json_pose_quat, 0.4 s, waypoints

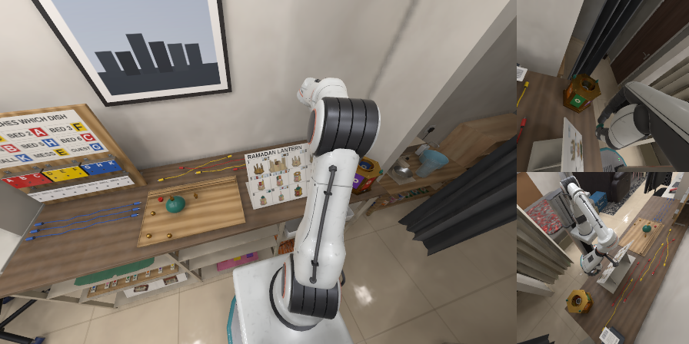R 543 -352 1061, -3 -1 -100, -53 -85 2, 0, tips 18 53 176, 24 82 178, 9 64 89, -15 61 80, -31 59 72. Base. Head -15 48. Camera 18 135 1596, 65 -17 -74, -26 -97 0
{"arm": {"position": [0.543, -0.352, 1.061], "rotation": [0.009, 0.961, -0.278, -0.011], "gripper": 0.000, "thumb": [0.018, 0.053, 0.176], "index": [0.024, 0.082, 0.178], "middle": [0.009, 0.064, 0.089], "ring": [-0.015, 0.061, 0.080], "little": [-0.031, 0.059, 0.072]}, "base": [0.000, 0.000, 0.000], "head": [-0.260, 0.837]}

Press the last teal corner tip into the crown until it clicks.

{"arm": {"position": [0.507, -0.460, 1.015], "rotation": [0.014, 0.959, -0.282, -0.008], "thumb": [0.020, 0.066, 0.171], "index": [0.025, 0.069, 0.174], "middle": [0.009, 0.063, 0.089], "ring": [-0.015, 0.061, 0.079], "little": [-0.030, 0.059, 0.073]}, "head": [-0.261, 0.837]}
